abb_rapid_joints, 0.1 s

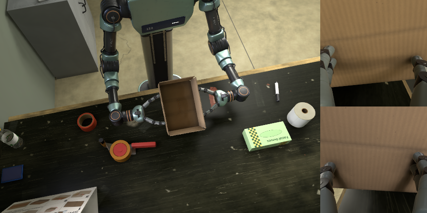R joints 8 16 77 106 -89 16, 472 -120 135, 7 100 0, 93 -7 -35, 126, tips 0 -76 145, 12 74 147, -12 73 147. L joints 16 11 67 100 -98 12, 484 94 134, -6 -100 0, -95 6 31, 126, tips 0 75 145, 12 -74 147, -12 -74 147. Torso joints 761. Base. Camera 1082 -213 1318, -47 7 -88, 25 97 -5
T_ROB_R: MoveAbsJ [7.8,16.0,77.3,105.9,-89.4,16.0], vmax, fine, tool0;
T_ROB_R: g_MoveTo 126.1;
T_ROB_R: Set_thumb [0.0,-75.7,145.4];
T_ROB_R: Set_index [11.5,74.0,146.8];
T_ROB_R: Set_middle [-11.5,73.5,146.7];
T_ROB_L: MoveAbsJ [16.3,11.1,67.5,99.8,-97.8,11.9], vmax, fine, tool0;
T_ROB_L: g_MoveTo 126.1;
T_ROB_L: Set_thumb [0.0,75.2,145.4];
T_ROB_L: Set_index [11.5,-73.9,146.7];
T_ROB_L: Set_middle [-11.5,-74.5,146.6];
Set_torso [761.3];
Set_base [0.0,0.0,0.0];

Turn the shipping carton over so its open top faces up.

T_ROB_R: MoveAbsJ [8.1,15.0,74.3,105.1,-90.0,3.4], vmax, fine, tool0;
T_ROB_R: g_MoveTo 117.3;
T_ROB_R: Set_thumb [0.0,-70.7,147.4];
T_ROB_R: Set_index [11.5,71.1,147.9];
T_ROB_R: Set_middle [-11.5,71.0,148.1];
T_ROB_L: MoveAbsJ [16.9,10.1,63.7,98.6,-98.3,0.5], vmax, fine, tool0;
T_ROB_L: g_MoveTo 117.1;
T_ROB_L: Set_thumb [0.0,70.8,147.1];
T_ROB_L: Set_index [11.5,-70.3,148.1];
T_ROB_L: Set_middle [-11.5,-69.6,148.5];
Set_base [0.1,0.0,0.0];
